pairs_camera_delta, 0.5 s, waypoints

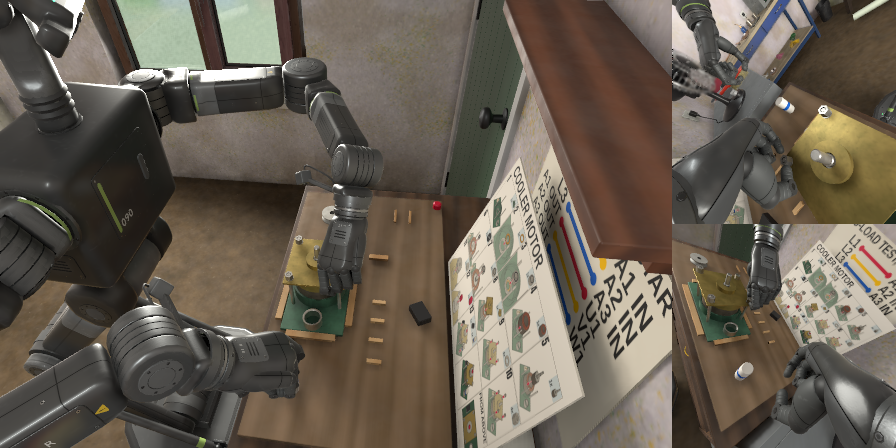R -92 221 606, 3 71 70, 89 -34 31, 9, tips 17 30 106, 18 65 108, 6 43 74, -10 40 66, -21 39 59. L 8 111 801, 14 74 66, 40 -65 64, 9, tips 18 -30 106, 18 -65 108, 6 -43 73, -10 -40 64, -21 -39 58. Base. Camera 744, -3 -71 -70

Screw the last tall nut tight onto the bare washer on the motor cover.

R: position x=+0 y=+0 z=+0 grip=+1 thumb thumb_x=+0 thumb_y=+0 thumb_z=+0 index index_x=+1 index_y=+1 index_z=+0 middle middle_x=+0 middle_y=+0 middle_z=+0 ring ring_x=+0 ring_y=+0 ring_z=+0 little little_x=+0 little_y=+0 little_z=+0 | L: position x=+1 y=-3 z=+2 rotation rx=-0.8 ry=-25.9 rz=-25.6 grip=-1 thumb thumb_x=+0 thumb_y=-1 thumb_z=+0 index index_x=+0 index_y=+1 index_z=+0 middle middle_x=+0 middle_y=+0 middle_z=+0 ring ring_x=+0 ring_y=+0 ring_z=+2 little little_x=+0 little_y=+0 little_z=+2 | base forward=+0 left=+0 turn_left=+0.0
